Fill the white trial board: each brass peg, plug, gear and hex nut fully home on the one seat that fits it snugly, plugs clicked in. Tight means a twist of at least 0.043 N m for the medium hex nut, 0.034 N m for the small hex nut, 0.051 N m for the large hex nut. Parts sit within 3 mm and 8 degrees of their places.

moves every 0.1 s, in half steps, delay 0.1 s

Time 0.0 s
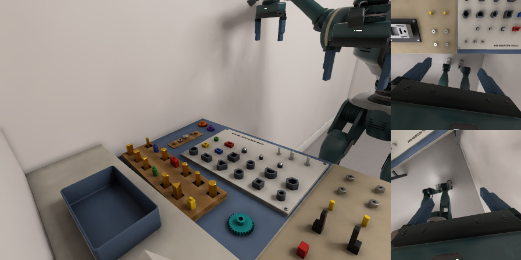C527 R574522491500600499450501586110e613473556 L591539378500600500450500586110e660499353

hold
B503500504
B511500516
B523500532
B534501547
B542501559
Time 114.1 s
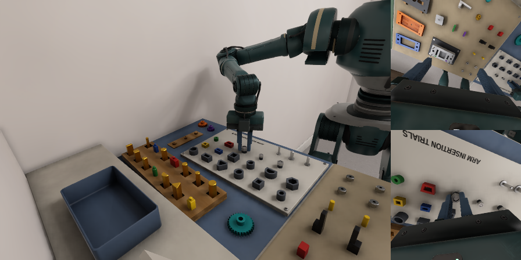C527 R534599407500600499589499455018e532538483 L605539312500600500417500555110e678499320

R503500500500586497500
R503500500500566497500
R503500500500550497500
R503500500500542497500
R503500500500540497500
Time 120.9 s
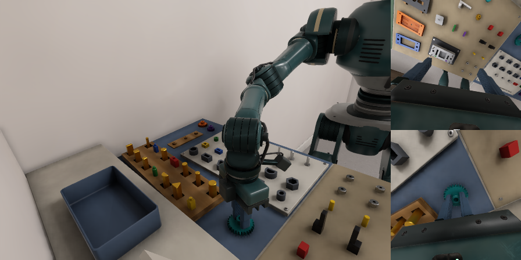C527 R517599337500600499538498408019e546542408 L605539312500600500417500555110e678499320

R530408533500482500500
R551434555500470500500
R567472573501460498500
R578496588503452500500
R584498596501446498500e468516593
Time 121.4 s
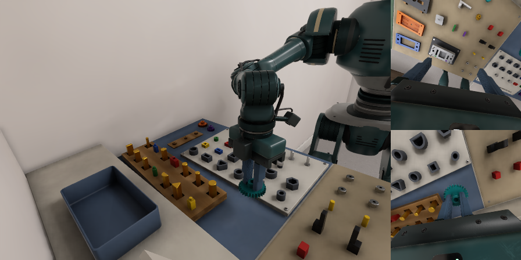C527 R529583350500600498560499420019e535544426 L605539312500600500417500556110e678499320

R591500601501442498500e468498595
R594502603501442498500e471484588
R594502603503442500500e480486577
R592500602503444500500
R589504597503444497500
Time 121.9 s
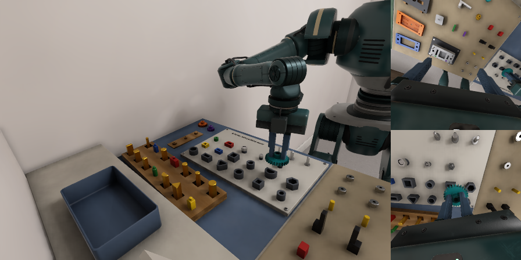C527 R552583376499600498592500460019e529542448 L605539312500600500417500556110e678499320

R583512592503448497500
R562524569501462498500
R535538536501480498500
R514536511501492498500
hold
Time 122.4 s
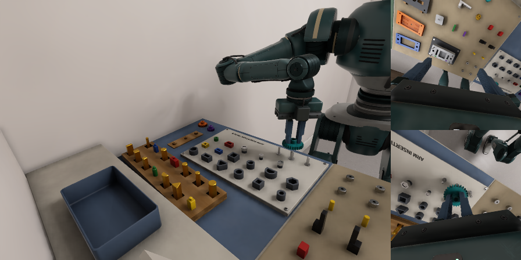C527 R568589393500600499600500492019e529544457 L605539312500600500417500555110e678499320

R500504500
hold
hold
hold
R500504500501500498500
R500508500
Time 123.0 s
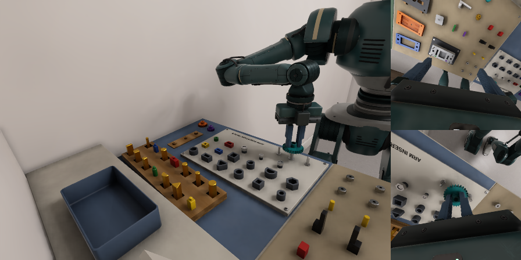C527 R568590393500600499600500492019e529545457 L605539312500600500417500555110e678499320

R500510500504498498500
R500510500
R500510500
R500510500
R500510500
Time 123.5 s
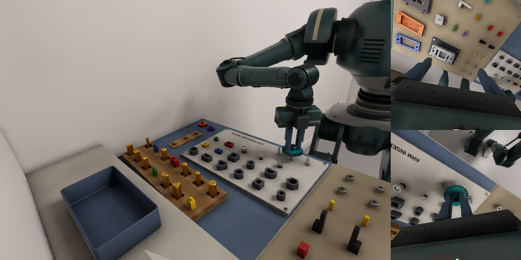C527 R568593393501600501600499493019e529546457 L605539312500600500417500555110e678499320

R500512500
R500512500
R500510500
R500510500
R500512500
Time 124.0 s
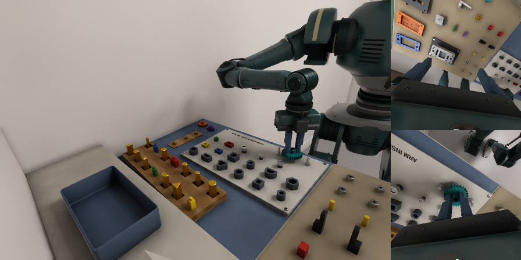C527 R568596393501600501600499493019e530547457 L605539312500600500417500556110e678499320

R500512500
R500510500
R500508500
R500506500500500500510
R500504500500500500509
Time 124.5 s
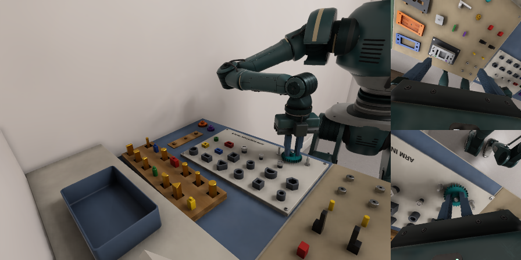C527 R568598393501600501600499493019e530548458 L605539312500600500417500556110e678499320

hold
hold
hold
hold
R499478502
R495454506500500500504
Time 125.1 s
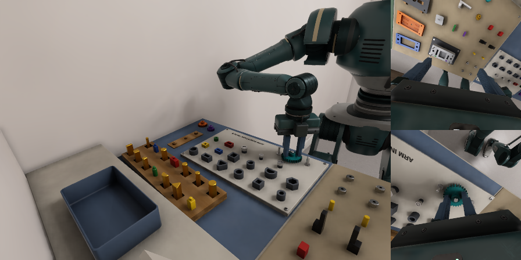C527 R568597394501600501600499493028e530547458 L605539312500600500417500556110e678499320

R477440528503496500500
R454444555506494499500
R434466580508492499500
R421488596510490500500
R417500600511490499500
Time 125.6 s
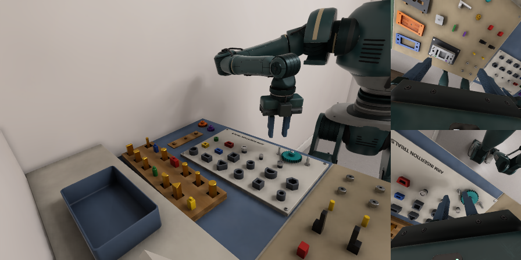C527 R555586409501600506600499499032e529534476 L605539312500600500417500556110e678499320

R416500599511490499500
R414498600510490500500
R415498603510488500500
R416498602510488500500
R417500600510490500500
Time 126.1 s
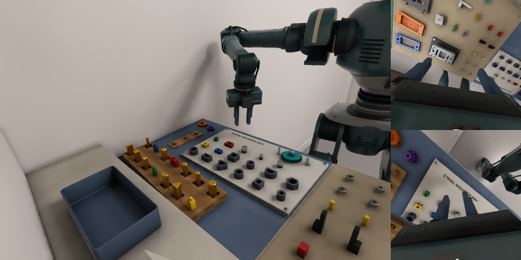C527 R532586436500599514600499508032e539515501 L605539312500600500417500555110e678499320

R416500599512490502500e538458542
R416500599512488502500e533470532
R414498600510488500500
R417502600510490500500
R424514592509490502500
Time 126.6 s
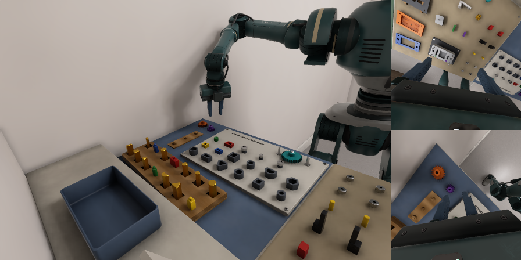C527 R509586462498597523598498517032e548506509 L605539312500600500417500555110e678499320

R435530576509492502500
R459544547506494502500
R483548520
R497532503
hold
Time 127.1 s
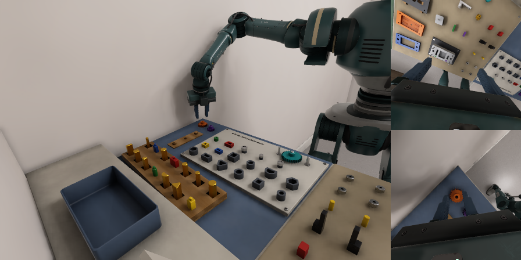C527 R500595473495596527598499522032e546507508 L605539312500600500417500555110e678499320

R501502498
hold
hold
hold
R500514497500502500500
R501528496500504500500
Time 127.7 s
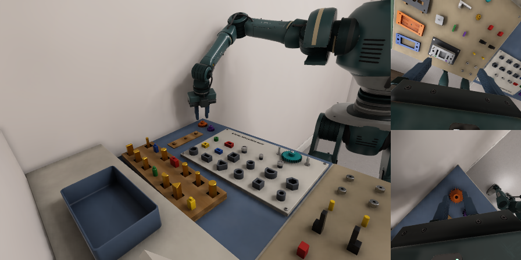C527 R500596473495596527598499521032e546507507 L605539312500600500417500555110e678499320

R501530496
R500522497
hold
R500504500
hold
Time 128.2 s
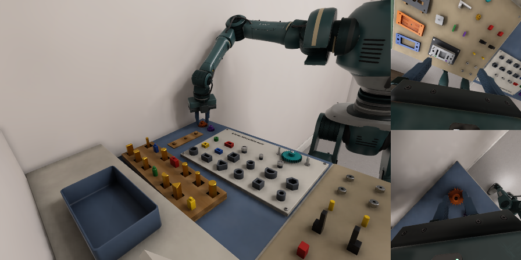C527 R500601473496596527598499520032e544509506 L605539312500600500417500556110e678499320

R500500500500500500477
hold
hold
R500500500
hold
hold
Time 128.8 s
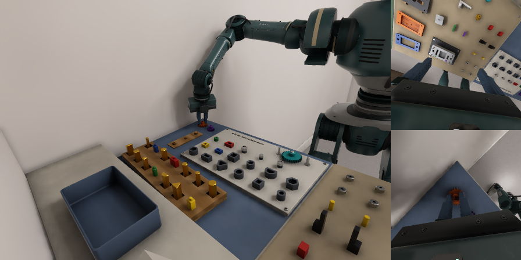C527 R500601473496596527598499520017e544509506 L605539312500600500417500555110e678499320

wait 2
R500476500
R503448497
R512418482500498500500e523486522
R529408465e520486517
R552432437500496500500e505498504
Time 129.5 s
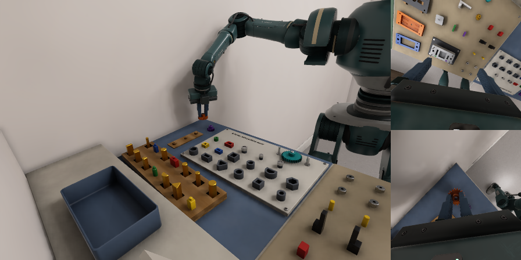C527 R503586469495596526598499521017e548506509 L605539312500600500417500555110e678499320

R573470415500492500500e486514489
R584494401500490500500
R586500400501492498500
R587500398500492500500
R586502400500492500500
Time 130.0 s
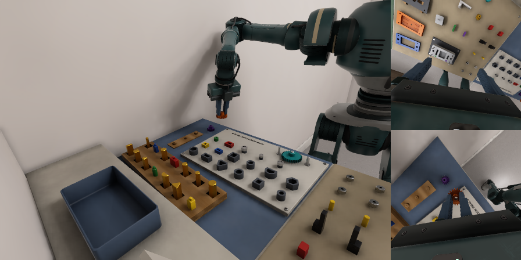C527 R524582444493596526596499528017e540514502 L605539312500600500417500555110e678499320

R584502401498492499500
R584502398498490499500
R586500400498490499500e458582385
R586500400500492500500e464566374
R586500400500492500500e473540361
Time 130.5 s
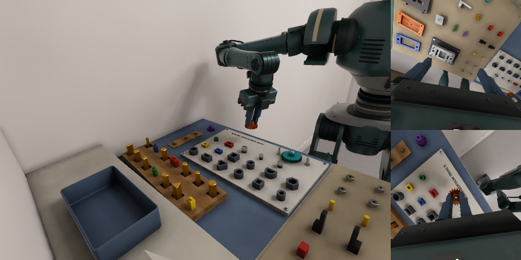C527 R547582418492596525593499536017e529534475 L605539312500600500417500556110e678499320

R587502398498490499500e483512351
R584502401498490499500e493486354
R583502403498492499500e505470356
R581508406498492499500e517464363
R572516416498492499500e526460381
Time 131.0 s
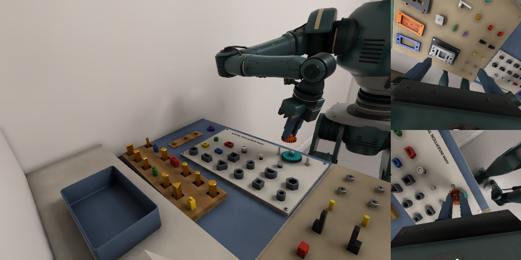C527 R569583392489596525590499543017e528531436 L605539312500600500417500555110e678499320

R546530447e522470423
R519538477
R504528495498500499500
R500512500
hold
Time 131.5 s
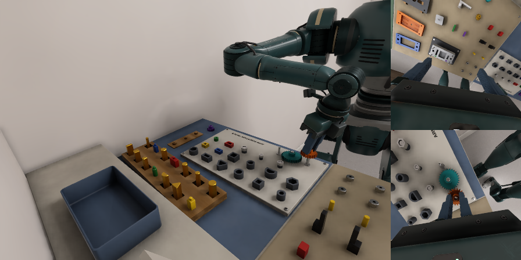C527 R576590385489596524589499545017e531529426 L605539312500600500417500556110e678499320

hold
hold
hold
R502504501500502500500
R502508501500506500500
R502510501500506500500
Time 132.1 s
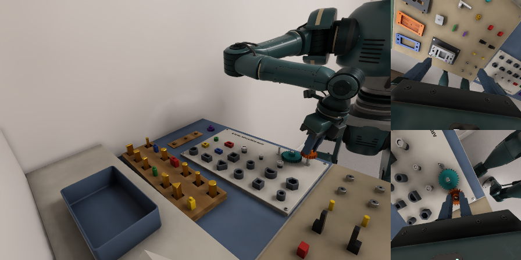C527 R576591385490596525590499544017e531529426 L605539312500600500417500556110e678499320

R500510500500504500500
R500512500
R500512500
R499512502
R499512502
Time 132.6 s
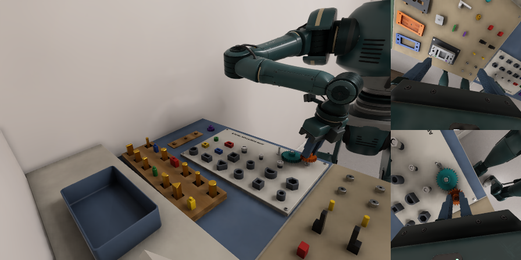C527 R576594385490596524591499542017e531531426 L605539312500600500417500555110e678499320

R499512502
R499512502
R499512502
R499512502
R499510502
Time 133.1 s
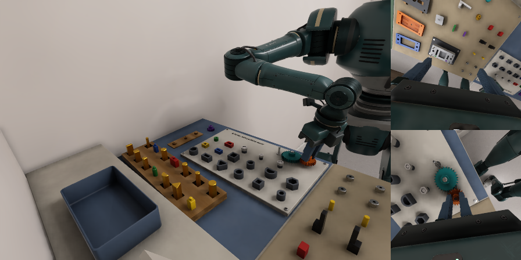C527 R576597385490596524591499542017e532532426 L605539312500600500417500555110e678499320

R500510503
R500508503
R499506502
hold
hold
R500500500
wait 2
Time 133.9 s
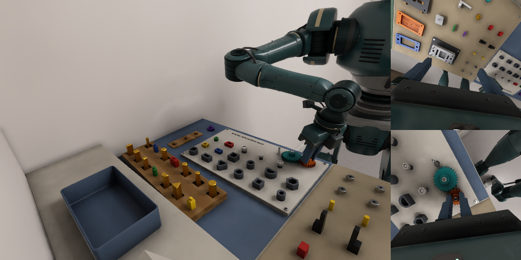C527 R576598385490596525591499542017e532533426 L605539312500600500417500556110e678499320

hold
R500500500500500500510
R500500500500500500509
hold
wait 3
R500476500
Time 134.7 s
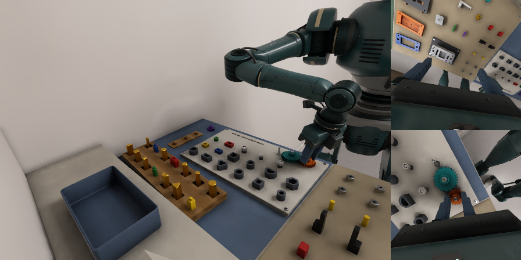C527 R576598385490596525591499542026e532533426 L605539312500600500417500556110e678499320

R495454506500500500503
R476444526498500499500
R451452553495498496500
R432468576493496496500
R420490590493496496500
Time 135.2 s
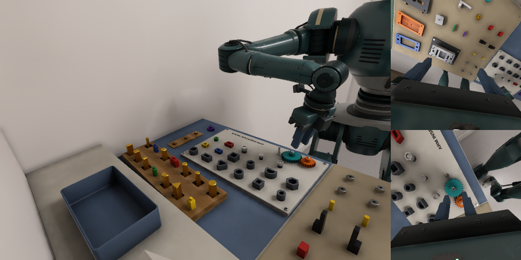C527 R567586395492597521590498543029e526526442 L605539312500600500417500556110e678499320

R418500593493496496500
R417502595494494495500
R417500595494494495500
R415500596493496496500
R415500596493496496500
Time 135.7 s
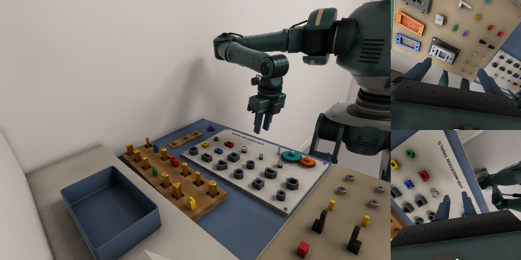C527 R545586419495599513588498547029e530523484 L605539312500600500417500556110e678499320

R417500595494496495500
R417502595492496494500
R417502595491496495500e568488587
R417500595493494496500e564494571
R418502590494494495500e552498553
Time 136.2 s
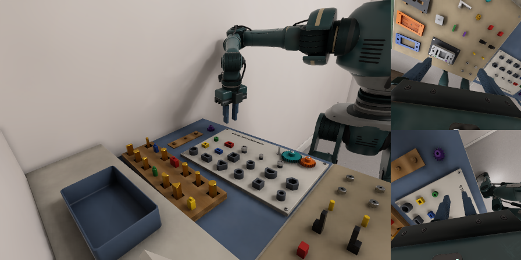C527 R522586444499600505586498551029e548519511 L605539312500600500417500556110e678499320

R424518585494496495500
R437536573494496495500
R462548546
R483548517
R497532500
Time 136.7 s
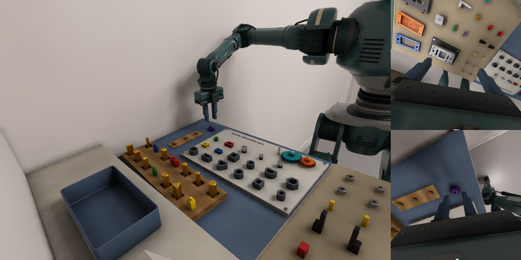C527 R509595460502600501585498553029e552518515 L605539312500600500417500555110e678499320

hold
hold
hold
hold
R500512500499500502500
R500524497499502502500
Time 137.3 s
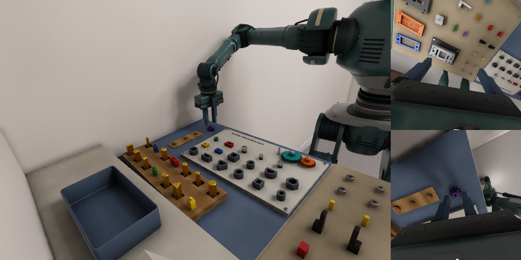C527 R509597459501600501585498553029e552518514 L605539312500600500417500555110e678499320

R500524497
R498518499
hold
R500504500
hold
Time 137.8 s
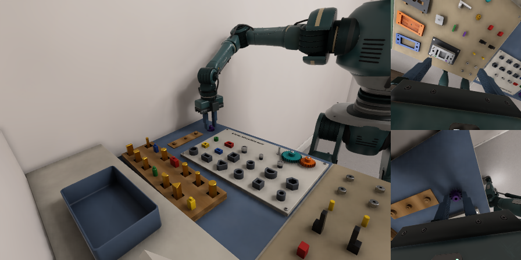C527 R508601459501600501585499552029e550518513 L605539312500600500417500556110e678499320

R501500498500500500479
hold
hold
hold
hold
hold
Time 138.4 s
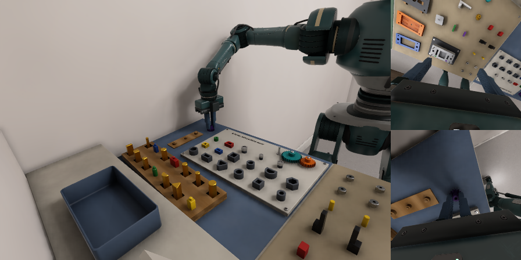C527 R509601459501600501585499552015e550518513 L605539312500600500417500556110e678499320

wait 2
R500480500
R501454498e512502510
R509424489500498500500e515506513
R522410474500496500500e512506510
R544432450500490500500
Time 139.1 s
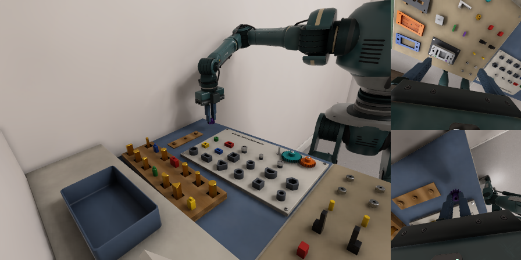C527 R511587456501600500584499554015e553519516 L605539312500600500417500556110e678499320

R564464429500486500500
R576488415501482498500
R578496409500482500500
R581500409500482500500
R580500410498482499500
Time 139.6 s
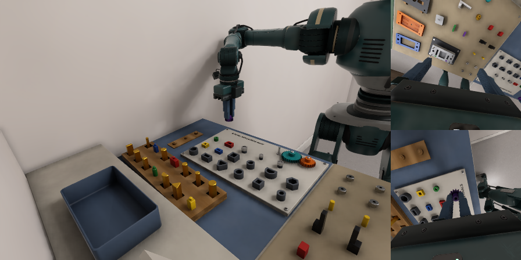C527 R530582435500600501575499566015e544519507 L605539312500600500417500555110e678499320

R581500409498482499500
R581500409498482499500
R580500410498482499500
R578502412500482500500e448512387
R573510418499484502500e458510387
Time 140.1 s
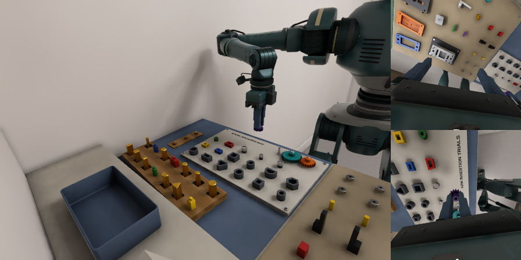C527 R551583411501600501563499577015e529522482 L605539312500600500417500556110e678499320

R564518429497486500500e473510395
R538530457498492499500
R515534482498496499500
R503526497
hold
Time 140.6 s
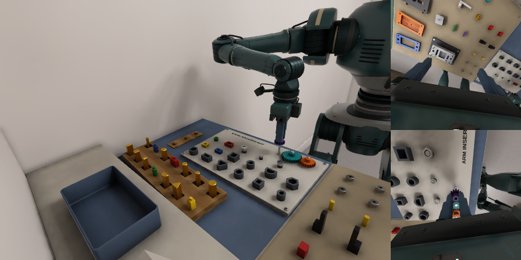C527 R561589401500600500558499582015e526525466 L605539312500600500417500556110e678499320

hold
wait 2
R500504500
R500508500500498500500
R500510500500496500500
R500510500500496500500
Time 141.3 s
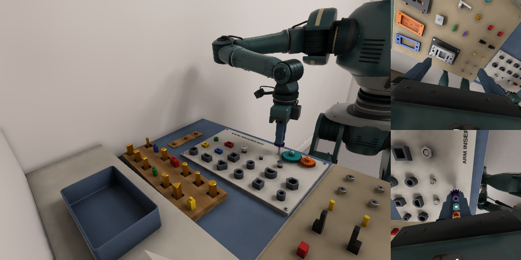C527 R560590401500600500557500582015e526526466 L605539312500600500417500556110e678499320

R500512500501496498500
R500512500
R499512502
R497516500
R497514500
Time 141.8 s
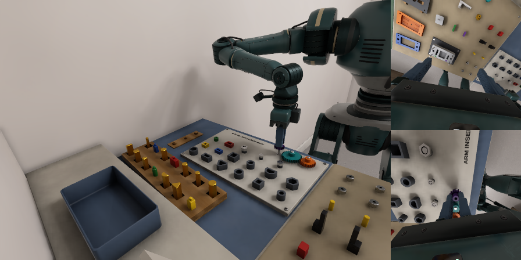C527 R561593401501600501555499584015e526527466 L605539312500600500417500555110e678499320

R497512500
R497512500
R499514502
R499512502
R499512502
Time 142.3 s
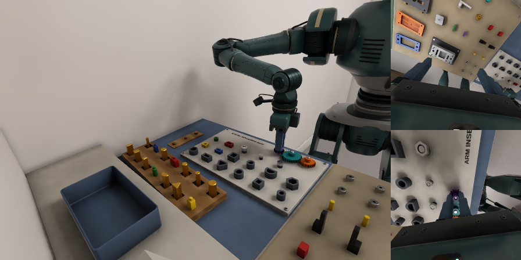C527 R561597401501600501555499583015e526528466 L605539312500600500417500555110e678499320

R497510500
R497508500
R497508500500500500510
R497508500499500502508
hold
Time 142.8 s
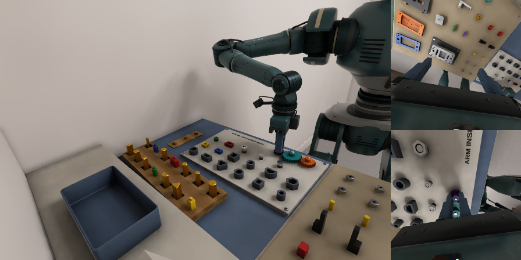C527 R560598401501600501555499583022e526529466 L605539312500600500417500556110e678499320

R500500500501500498500
R500500500501500498500
hold
hold
hold
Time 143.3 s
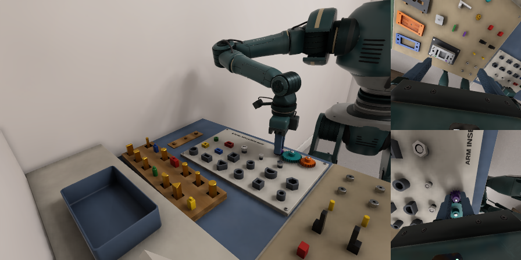C527 R560598401501600501555499583023e526529466 L605539312500600500417500555110e678499320

hold
R500478500
R494454498500504500521
R467442496500522500500
R435448493500542500500
R404468491500562500500
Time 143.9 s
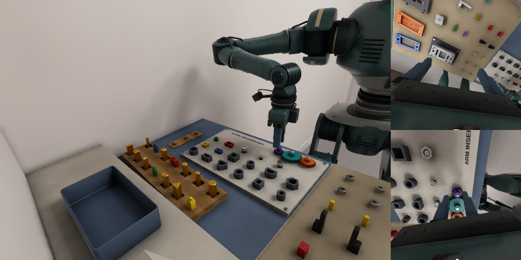C527 R556589400501600500564499577040e526525469 L605539312500600500417500555110e678499320

R384490490502574501500
R374500486502580501500
R374502486502580501500
R374500486500582503500
R372502488500584503500e495494478
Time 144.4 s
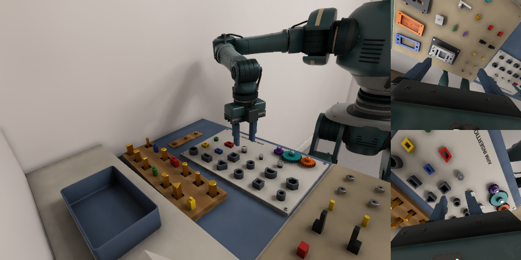C527 R525586397502600501598498520044e526525470 L605539312500600500417500556110e678499320

R372502488500582503500
R372500485500580503500
R372502485500582503500
R377502486500580503500
R392502489500570503500
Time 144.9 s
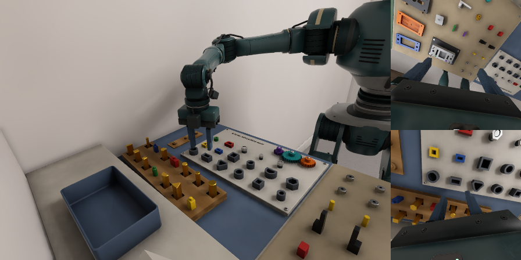C527 R491587394502600500585499447044e525525457 L605539312500600500417500555110e678499320

R417502491500554503500
R451510493500532503500
R477516497500514503500
R493514499
R498506499
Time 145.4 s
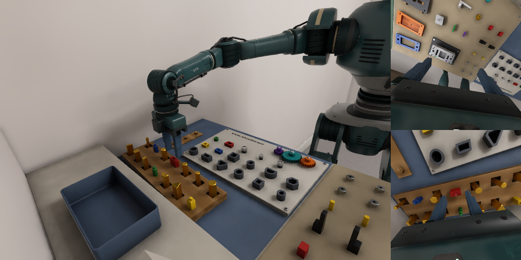C527 R476589392501600500562499421044e526526447 L605539312500600500417500555110e678499320

hold
hold
R500502500
hold
hold
